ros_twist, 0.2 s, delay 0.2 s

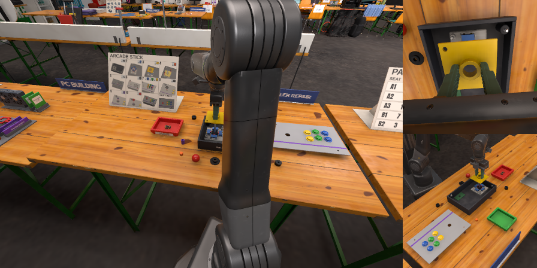R 483 254 136, 0 0 -100, 96 28 0, 33. Base. Camera -94 39 569, 67 33 -67, 45 -90 0

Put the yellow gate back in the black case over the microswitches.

twist: {linear: {x: 0.001, y: 0.001, z: -0.090}, angular: {x: 0.00, y: 0.00, z: 0.00}}
gripper: {position: 0.023}
cmd_vel: {linear: {x: 0.000, y: 0.000}, angular: {z: 0.00}}
